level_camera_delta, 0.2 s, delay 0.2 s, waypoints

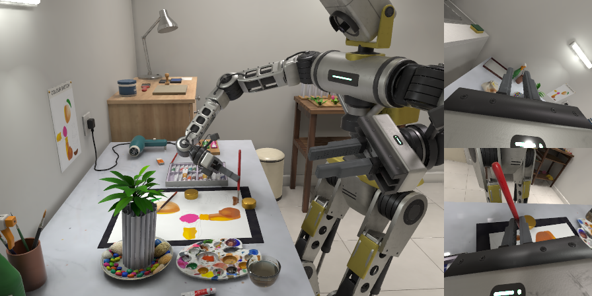R 46 497 1092, 85 42 -32, -10 -47 -88, 8. L 140 186 462, -99 10 -13, -16 -47 87, 22. Base. Camera 572, 0 34 94, 100 0 0

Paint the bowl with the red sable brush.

R500501497500500500492 L500501500 B500500501
